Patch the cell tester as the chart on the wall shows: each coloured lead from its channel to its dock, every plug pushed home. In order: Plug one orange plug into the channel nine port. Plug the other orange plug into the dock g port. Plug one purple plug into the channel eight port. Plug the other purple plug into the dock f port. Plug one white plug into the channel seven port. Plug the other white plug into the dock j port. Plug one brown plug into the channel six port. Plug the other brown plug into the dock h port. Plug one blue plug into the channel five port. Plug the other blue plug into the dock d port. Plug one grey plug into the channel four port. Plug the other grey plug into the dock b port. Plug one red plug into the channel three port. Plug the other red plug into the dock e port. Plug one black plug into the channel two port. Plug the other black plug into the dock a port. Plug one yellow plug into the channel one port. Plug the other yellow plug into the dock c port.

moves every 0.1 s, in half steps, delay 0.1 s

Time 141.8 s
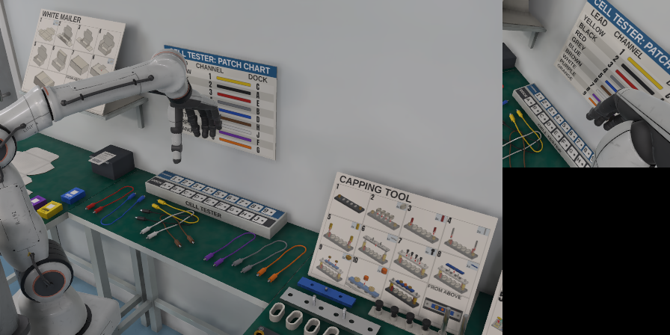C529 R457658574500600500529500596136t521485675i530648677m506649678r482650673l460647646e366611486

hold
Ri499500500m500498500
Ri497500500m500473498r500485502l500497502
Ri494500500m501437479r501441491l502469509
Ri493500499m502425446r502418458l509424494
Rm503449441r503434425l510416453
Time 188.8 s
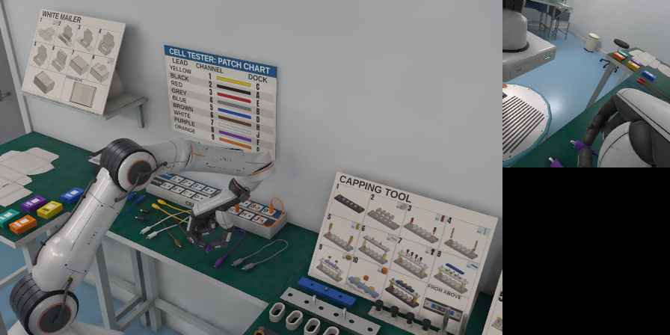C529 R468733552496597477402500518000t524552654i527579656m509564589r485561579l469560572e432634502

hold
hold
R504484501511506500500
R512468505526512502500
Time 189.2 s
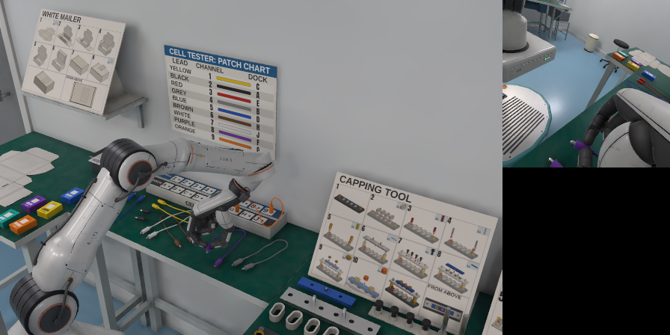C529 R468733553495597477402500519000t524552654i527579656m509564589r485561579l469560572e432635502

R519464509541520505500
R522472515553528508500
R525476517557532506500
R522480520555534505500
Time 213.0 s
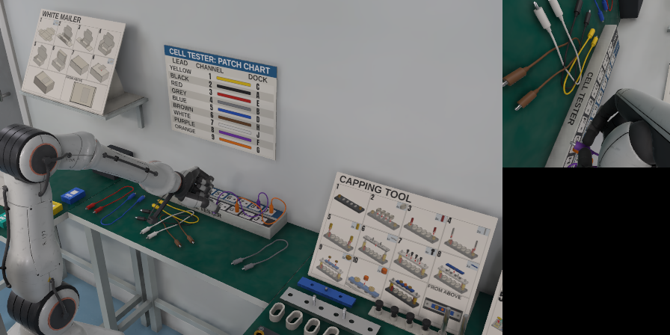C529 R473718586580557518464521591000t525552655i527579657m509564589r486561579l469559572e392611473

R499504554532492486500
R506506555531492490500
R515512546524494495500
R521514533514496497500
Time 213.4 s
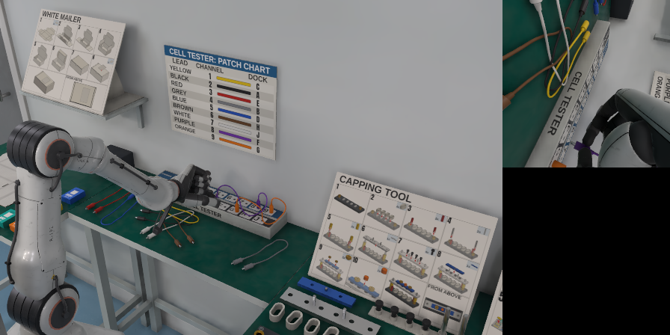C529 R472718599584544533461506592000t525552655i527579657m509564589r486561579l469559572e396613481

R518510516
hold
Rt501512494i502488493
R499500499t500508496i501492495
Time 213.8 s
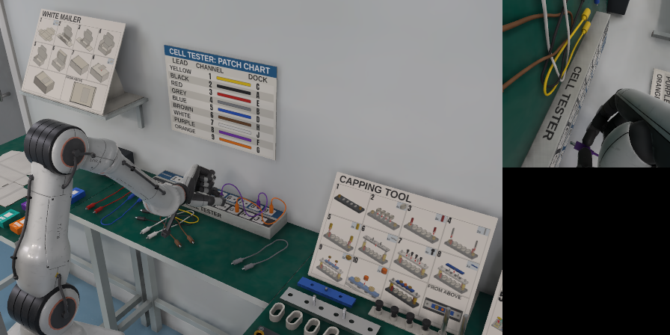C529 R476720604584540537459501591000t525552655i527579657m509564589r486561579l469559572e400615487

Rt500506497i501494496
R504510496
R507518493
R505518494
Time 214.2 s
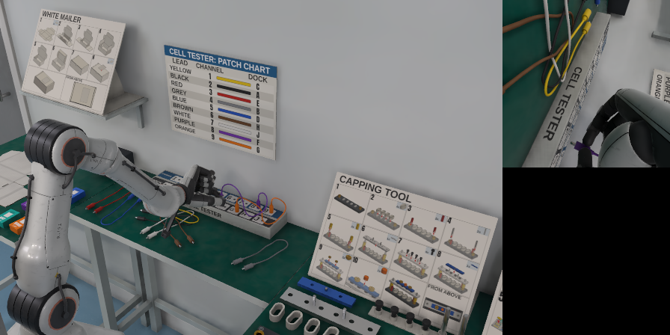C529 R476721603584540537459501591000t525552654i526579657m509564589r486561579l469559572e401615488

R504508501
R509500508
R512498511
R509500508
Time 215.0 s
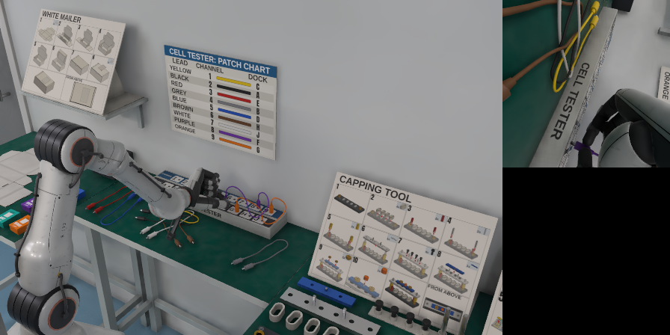C529 R479724605584540537459501591000t525552654i527579657m509564589r486561579l469559572e404617492

R497508497
Rt501507496i501492496
Rt501509496i501491496
Rt502511495i502489495
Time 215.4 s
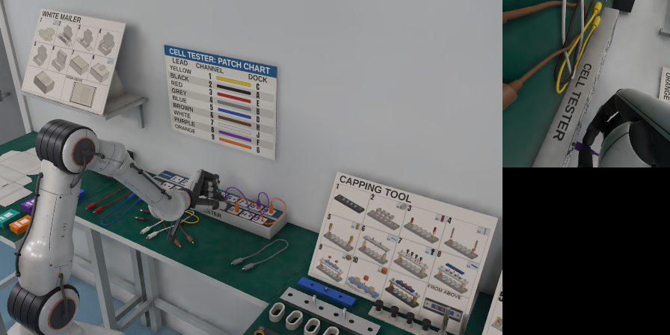C529 R479725605584540537459500591000t524552654i526579657m509564589r486561579l469559572e404617492

Rt502512495i502488494
R500502497501500501500t502514493i502487492
R497502494t502513494i502487493
R494502495501502501500t502512494i502488493
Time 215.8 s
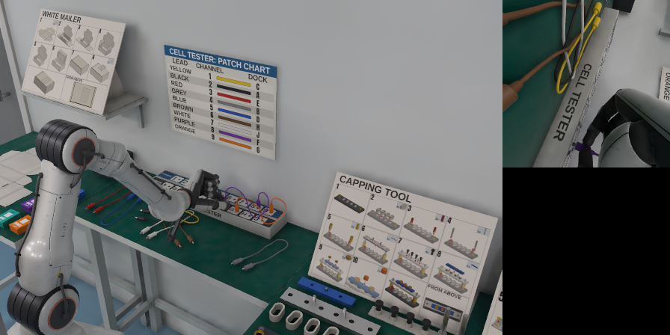C529 R478725605583540538459500591000t524552655i526579657m509564589r486561579l469559572e404618492

R496504496501502501500
R496508496
R497512494
R497518494i502489494
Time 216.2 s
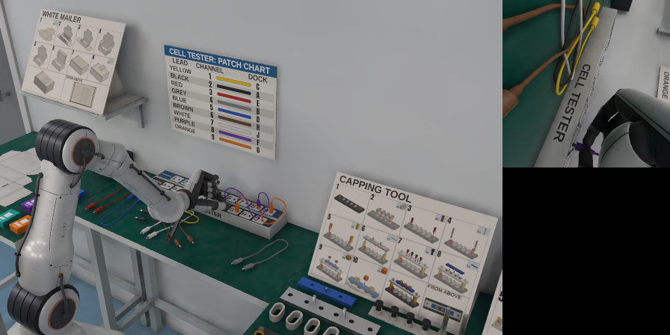C529 R478725605584540537460498592000t524553655i526579657m509564589r486561579l469559572e404618492

R497520494t503511495
R497522494
R498520496
R498516496
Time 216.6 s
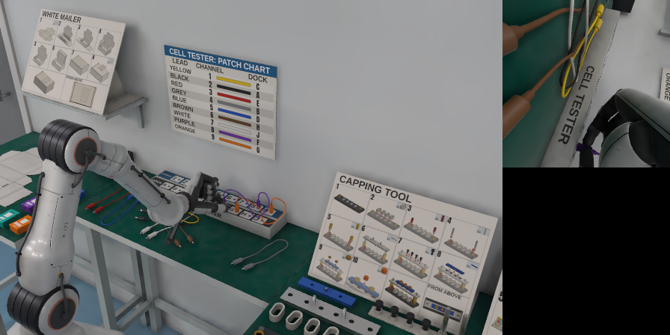C529 R478727605584540538460498591000t522553654i526579657m509564589r486561579l469559572e405618494

R497514494
R497514494
hold
hold
R498508496t504508496i502491495
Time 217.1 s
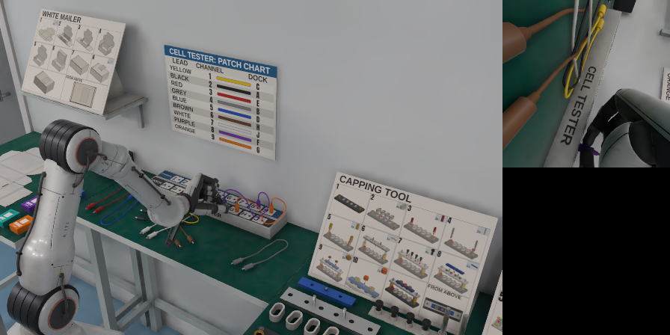C529 R478728605584540538460498592000t522553654i526579657m509564589r486561579l469559572e405618494

R498506496t501503499i500497499
R499504499t500499500i500501500
R499500499t500498500
R500494500t500498500i500502500
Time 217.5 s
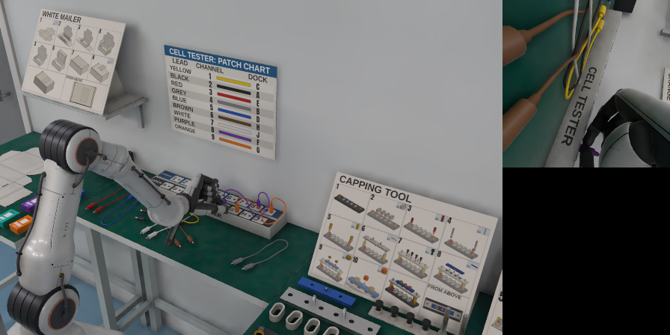C529 R478729605583541537460499592000t522552654i526580658m509564589r486561579l469559572e405618494

R499486499t500497500i500503500
R490470493496500499500t500495500i499507500m500499503r500499502l500499502
R480454489490500499500t501496500i499506499m500499508
R466454487479498502500t502498500m500499508r500498508l501497507
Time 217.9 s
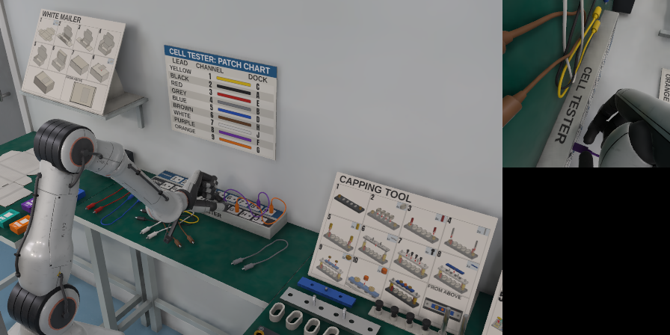C529 R476724604584541536460501592006t522547654i525585657m509564591r486560581l469558573e403617492

R457464485470498505500i500500499m499500509r500498506l501498505
R454474485471496511500m499499507l501497505
R458482486475498515500i500499500m500498506r500500503l501498504
R467488489480502519500m500500503r500500503
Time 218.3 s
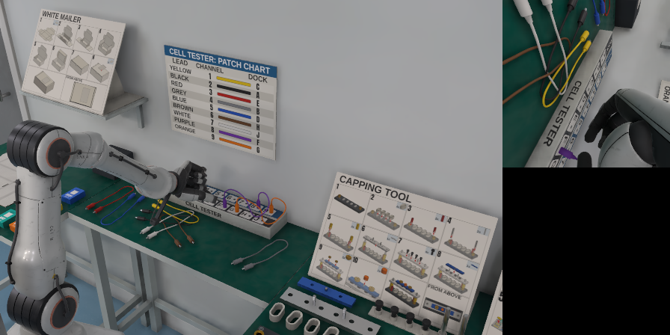C529 R467718601581551529457517589007t524546654i525587656m509562602r486558587l469555580e395613481

R471490493484504520500m500500503r500500503l501500502
R474492493484504520500r500500503l501501502
R469492493481500521500r500500503
R463492493475494521500l500501502
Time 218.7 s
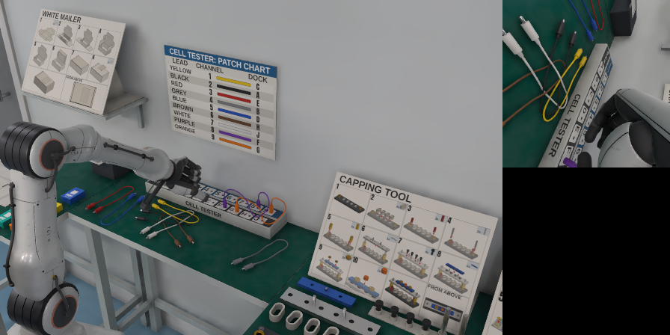C529 R461717598573565520456523587007t524546654i525587657m509561605r486558592l470555583e393612478

R459494492470488524500r500499502
R457494490466484525500
R456496492466482528500
R454496493467480532500
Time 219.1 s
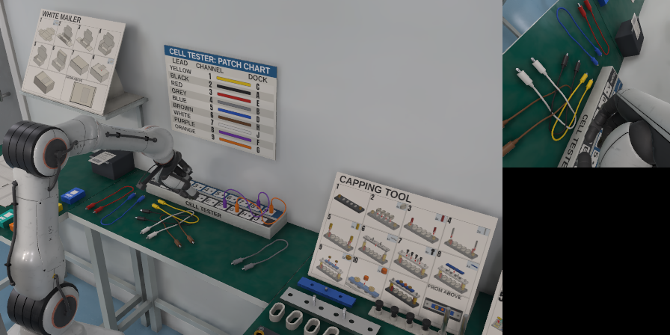C529 R450716596560580510443534575006t524546654i525587657m509561605r486557594l470555585e394612480

R454498493469480537500
R456500495470478541500
R456502497472478545500
R453506500472478548500
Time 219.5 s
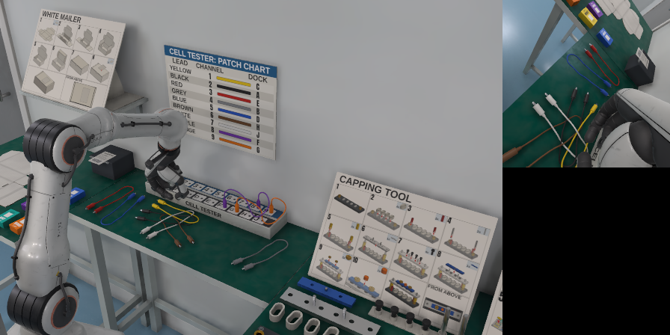C529 R438717594535593498422531555006t524546654i525587657m509561605r486557594l470555585e399616490

R452510502475480551500
R451518503478482550500
R451524506481484547500
R454532506483486533500
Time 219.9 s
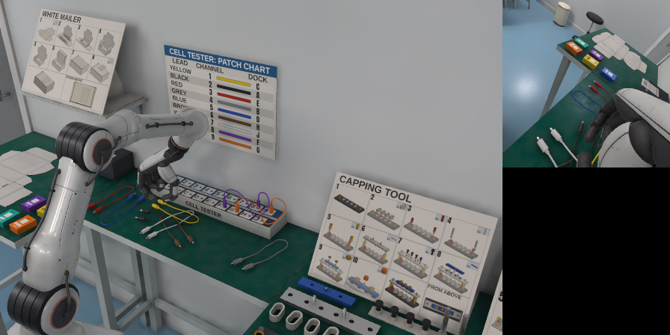C529 R426719593502599485408508538006t524546654i525587657m509561605r486557594l470555585e409625505

R460534502488492516500
R474522498493496507500
hold
hold
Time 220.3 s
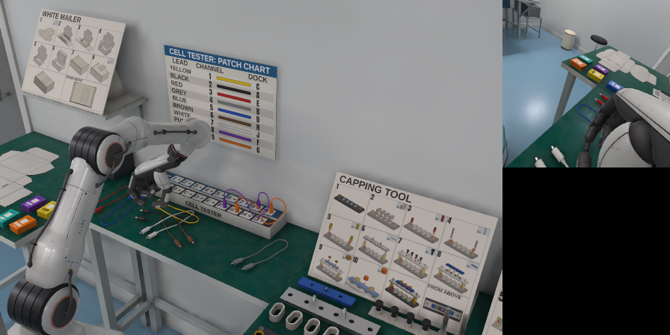C529 R418725594492597477405500532006t524546654i525587657m509561605r486557594l470555585e412632514

hold
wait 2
R501500499
R503500497
hold
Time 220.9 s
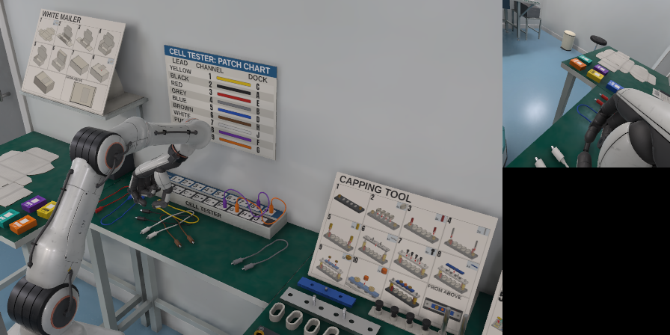C529 R418725594492597477405500532006t524546654i525587657m509561605r486557594l470555585e412632514

hold
hold
R491518481500494500500t501497500i500503500
R484538464500488500500
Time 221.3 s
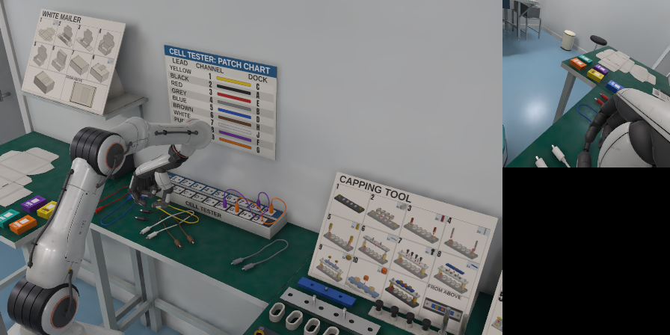C529 R418725593492597477405500532007t524546654i525587657m509561605r486557594l470555585e412632514

R486546465501486499500t500498500
R491542475501488499500
R494540483500490500500
R495538490500492500500
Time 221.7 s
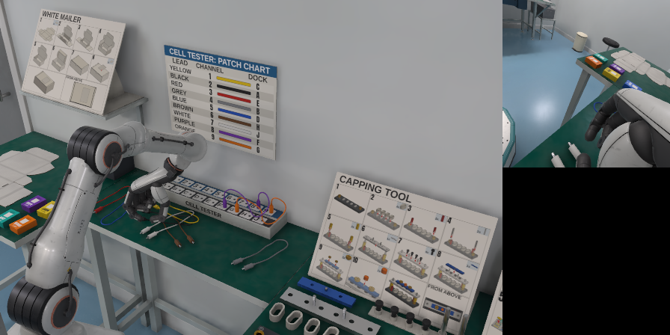C529 R416735587495597477403500522011t524544654i525590657m509561606r486557594l470555585e411631513

R497534494
R498526496
R500514497500500500500
hold
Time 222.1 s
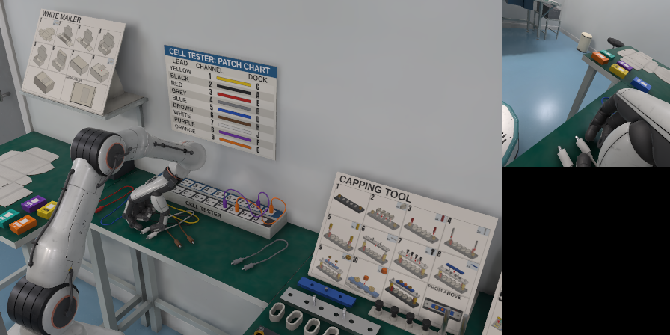C529 R415742586495597476402500520011t524544654i525590657m509561606r486557594l470555585e412633516

hold
hold
hold
hold
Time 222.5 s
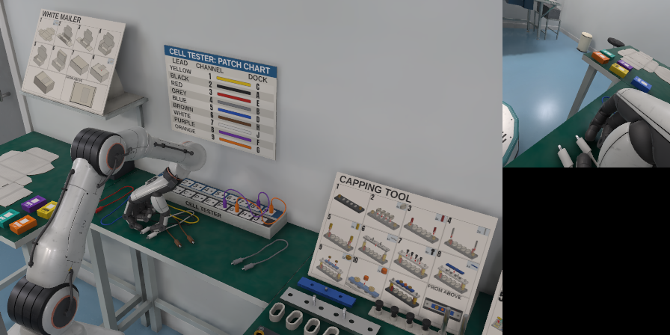C529 R415742586495597477402500520011t524544654i525590657m509561606r486557594l470555585e412633516

Rt500502501i500498500
Rt500506500i500495500
Ri500495500
Ri500495500
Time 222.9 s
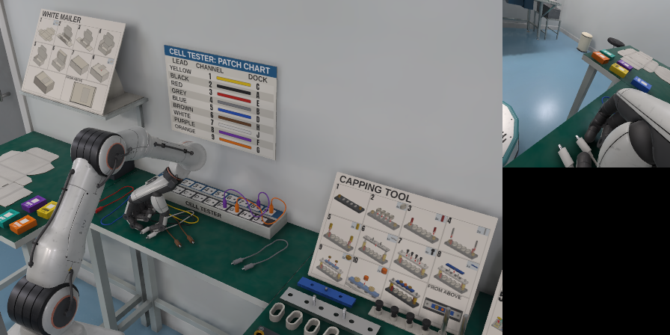C529 R415742586496597477402500520005t524547655i525587657m509561606r486557594l470555585e412633516

Rt500502500i500495500
Rt500499499i500498499
R500500497t501504498i501494497m500501497r500501497l500500498
Rt501509496i502490495m500499495r500500496l501500496
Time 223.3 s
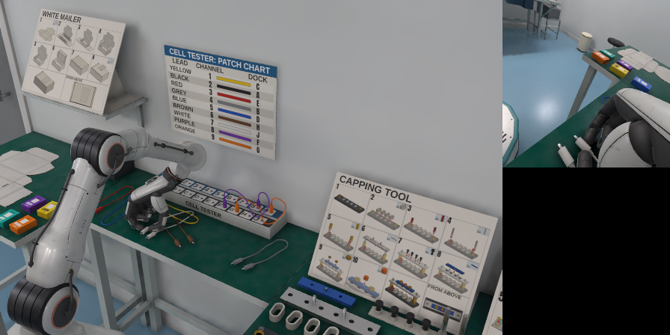C529 R415742586496597477402500520002t524549654i525583657m509561605r486557594l470555585e412633516

Rt501511496i502489495m500500495r500500496l501501496
Rm500500495r500500496l501501496
Ri501492497m500500495r500500496l501501496
Rt502509496m500500496r500501496
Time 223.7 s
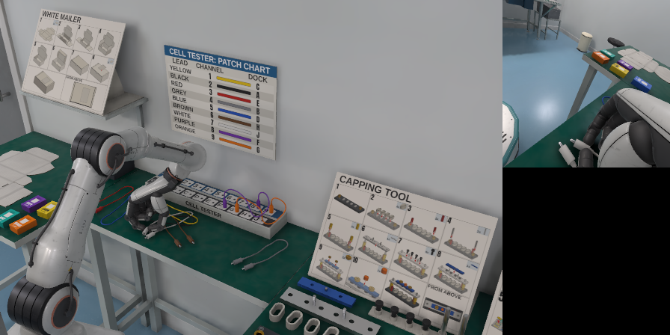C529 R415742586495597477402500520000t524552653i526579655m509561598r486557588l470556579e412633516

Rt502510496i502491496m500500496r500501496l500501497
R500496500m500500496r499501496l500501497
R500492500i502490495m500500496r499501496l500501497
R500480497
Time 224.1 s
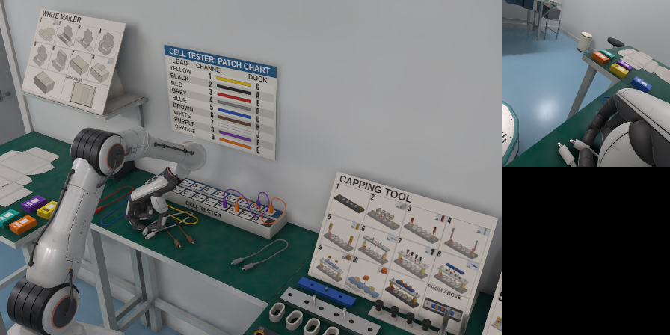C529 R415742586495597477402500520000t524552653i527579656m509561592r486558583l470558575e412633516

R500468497m500502498r500502498l500501498
R500462497
R499464499m500502498r500502498l500501499
R500476500
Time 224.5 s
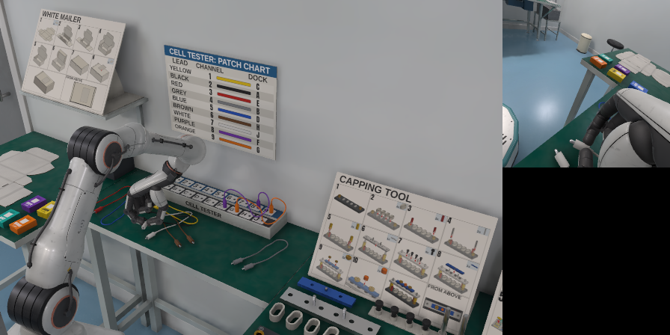C529 R415735585496597477402500520000t524552654i527579656m509563590r486560580l469559573e411631514

hold
hold
R500500497
hold
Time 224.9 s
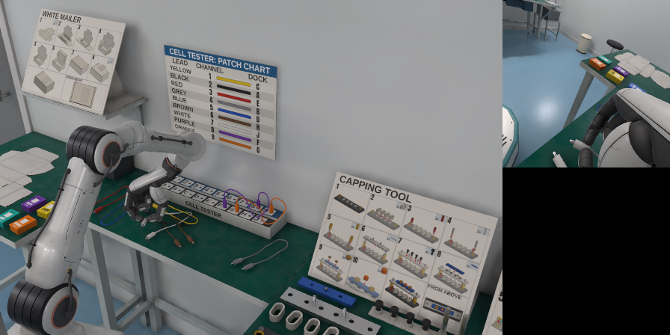C529 R415734586496597477402500520000t524552654i527579656m509564589r486561580l469559572e411631513

hold
hold
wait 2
R508474500504502498500
R519446504510502495500
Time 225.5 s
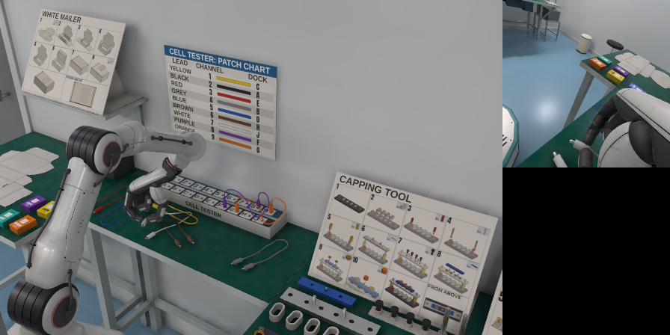C529 R415734586495597477402500520000t524552654i527579656m509564589r486561580l469559572e411631513

R527420503517504491500
R531408504519506491500
R534402504521506489500
R536402506519506488500
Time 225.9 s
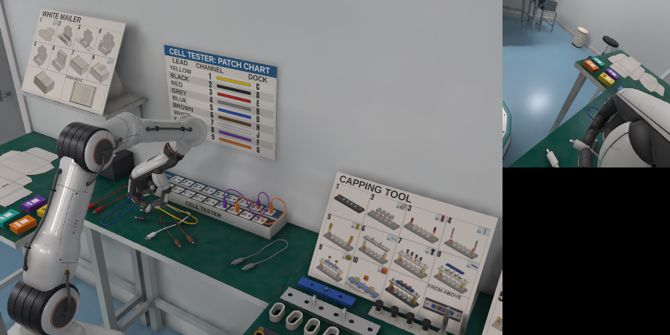C529 R421718587500599488403503523000t524552654i527579656m509564589r486561580l469559572e408624505

R534402504519506488500
R533402506519506488500
R533404506519506488500
R531406504518504487500
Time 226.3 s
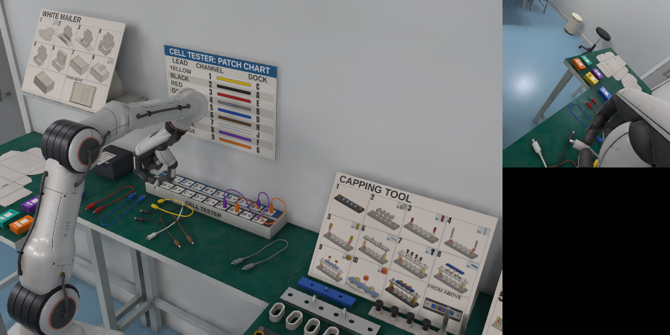C529 R428700590507600501404507528000t524552654i527579656m509564589r486561580l469559572e405619495

R531404504519504485500
R533404506521506486500
R534402504521506486500
R534404504521504486500
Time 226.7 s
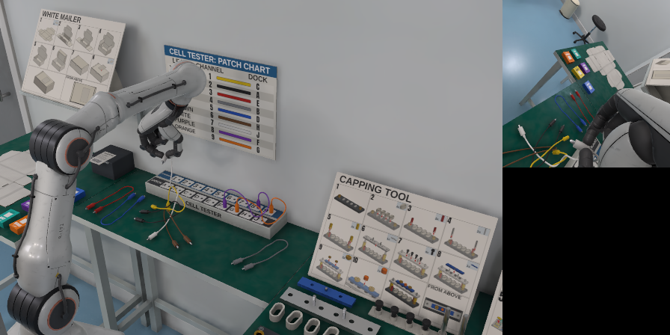C529 R437676593518597517407512534000t524552654i527579656m509564589r486561580l469559572e402616488

R533406503519504485500
R534408499518506487500
R532418483517508488500
R533434468512510490500
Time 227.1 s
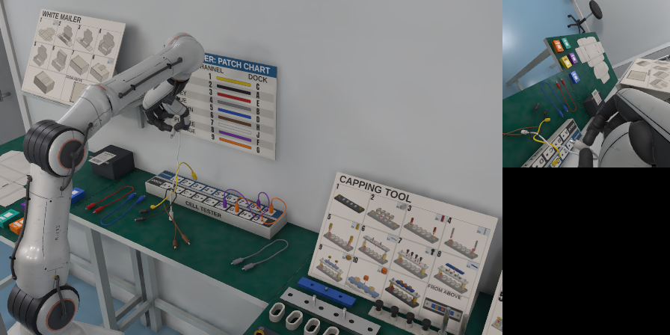C529 R444657594527592529409515538000t524552654i527579656m509564589r486561580l469559572e401614484

R525456458507510493500
R518476460503508497500
R509492476501504499500
R502496491
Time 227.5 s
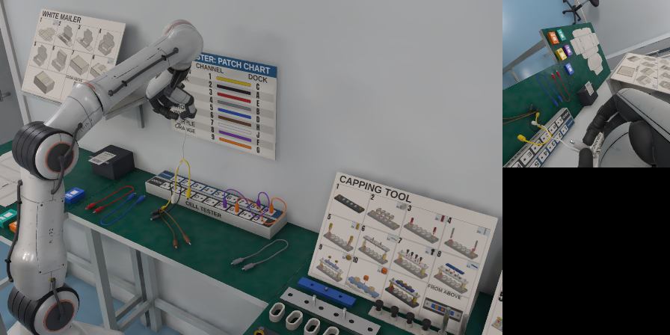C529 R451645587535588534413517546000t524552654i527579656m509564589r486561580l469559572e398613478

hold
hold
hold
hold
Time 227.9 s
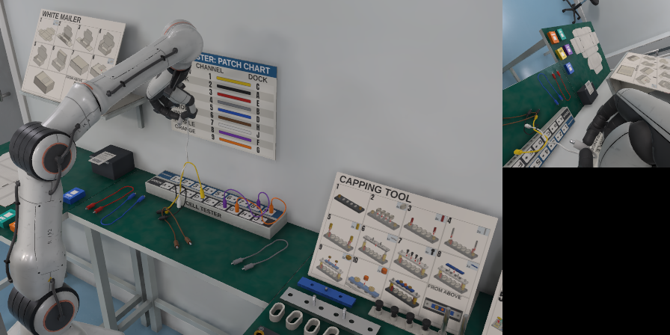C529 R452644586535587533413517547000t524552654i527579656m509564589r486561580l469559572e398612477

hold
hold
hold
hold
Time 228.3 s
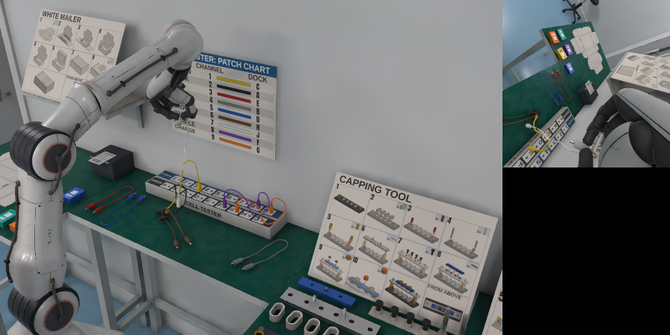C529 R452644586535587533413517547000t524552654i527579656m509564589r486561580l469559572e398612477

hold
hold
hold
hold
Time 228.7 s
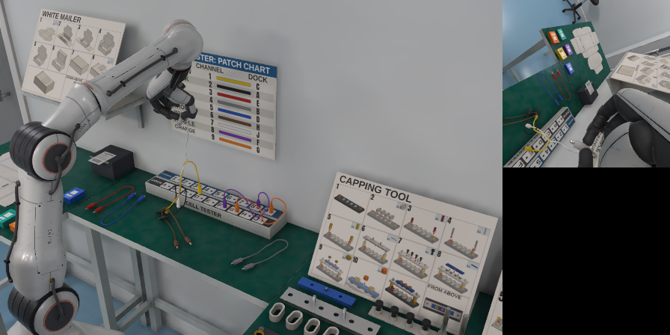C529 R452644586535587533413517547000t524552654i527579656m509564589r486561580l469559572e398612477

hold
hold
hold
hold
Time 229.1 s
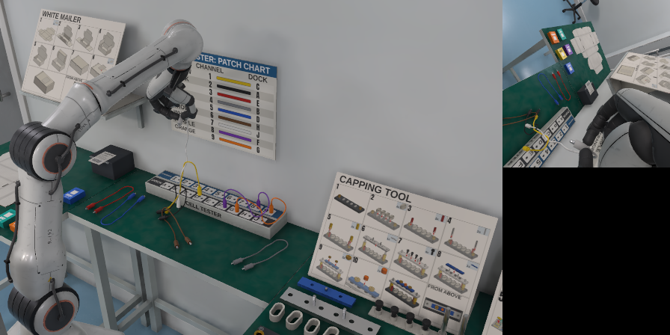C529 R452644586535587533413517547000t524552654i527579656m509564589r486561580l469559572e398612477

hold
hold
hold
hold
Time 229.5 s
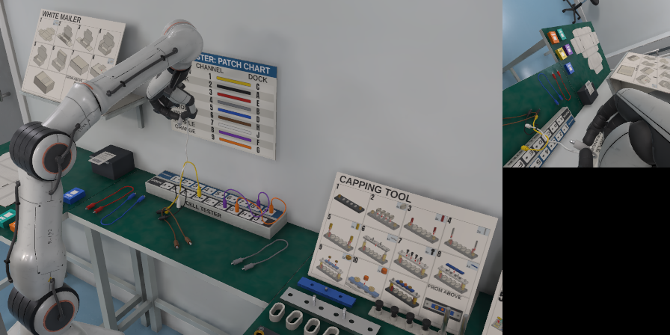C529 R452644586535587533413517547000t524552654i527579656m509564589r486561580l469559572e398612477

hold
hold
hold
hold
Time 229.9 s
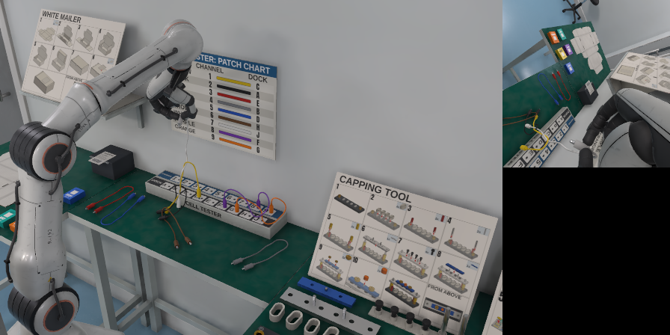C529 R452644586535587533413517547000t524552654i527579656m509564589r486561580l469559572e398612477

hold
hold
hold
hold
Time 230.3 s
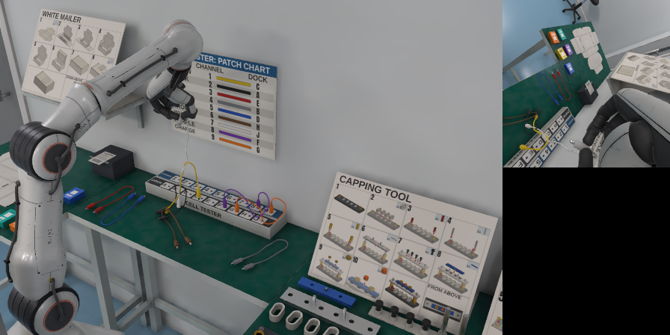C529 R452644586535587533413517547000t524552654i527579656m509564589r486561580l469559572e398612477

hold
R500498497
R505494491500504500500
R512490484500506500500
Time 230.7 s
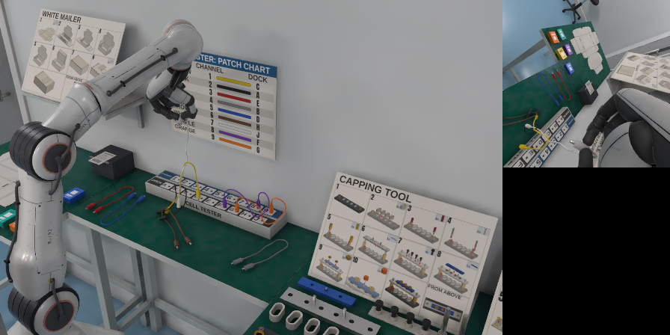C529 R452644586535587533413517547000t524552654i527579656m509564589r486561580l469559572e398612477

R519484477500508500500
R523480472500508500500
R526478466500510500500
R527476465500512500500
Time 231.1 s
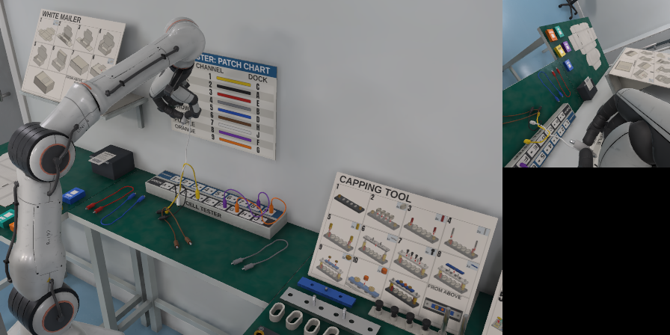C529 R456642582537587531416517551000t524552654i527579656m509564589r486561580l469559572e398612476

R531474463500514500500
R531474463500514500500
R532476462499514499500
R532474462499514499500
